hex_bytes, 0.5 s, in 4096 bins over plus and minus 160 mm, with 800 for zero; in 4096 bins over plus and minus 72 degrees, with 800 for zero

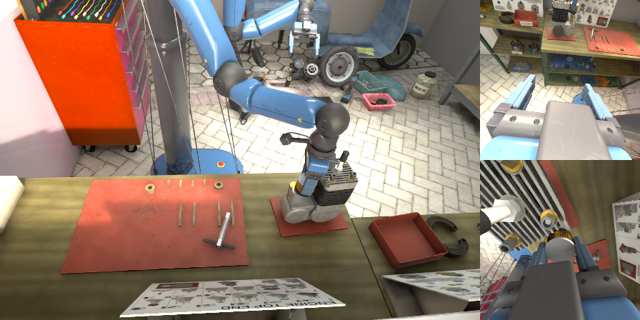R 237 610 506, 0 100 0, -16 0 -99, 53. L 300 526 1114, -3 54 -84, -100 0 4, 94. Base. Camera 803, 6 72 69, 100 -8 0

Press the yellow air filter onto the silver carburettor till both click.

7697A386A8008008008AD800800800800800800000800800800
